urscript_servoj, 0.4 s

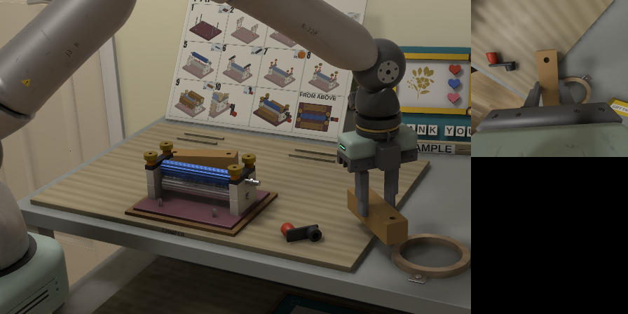R joints 60 43 8 84 -7 54 85, 393 -485 72, 1 0 -100, 71 -70 1, 34. Torso joints 470. Camera -659 -831 611, 81 45 -38, 47 -88 -5
servoj([1.0392, 0.7435, 0.1467, 1.4579, -0.1162, 0.9415, 1.4833])
rq_move(176)
set_torso([0.470])

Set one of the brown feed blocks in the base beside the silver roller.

servoj([1.0516, 0.4920, 0.2437, 1.7336, -0.1404, 0.9343, 1.3734])
rq_move(190)
